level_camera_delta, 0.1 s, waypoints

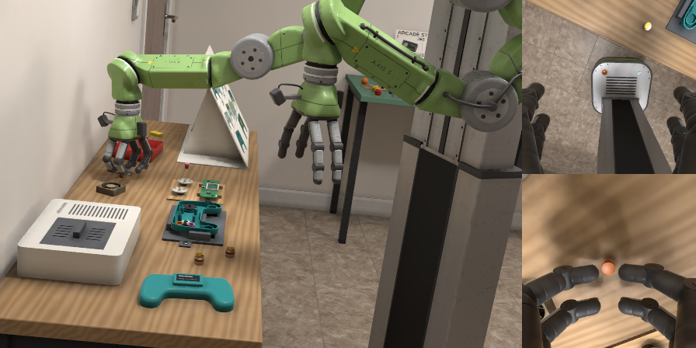R -265 566 1686, 7 100 -4, 50 0 86, 17, tips 18 -16 131, 18 16 131, -18 17 130, -18 -16 130. L 126 364 1251, 0 100 0, -39 0 92, 126, tips 18 74 147, 18 -74 147, -18 -74 147, -18 74 147. Base. Camera 1380, 3 30 95, 99 -11 0

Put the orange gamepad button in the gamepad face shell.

R500504500500500500499t500500500i500500500m500500501r500500501 L500500500 B499500500
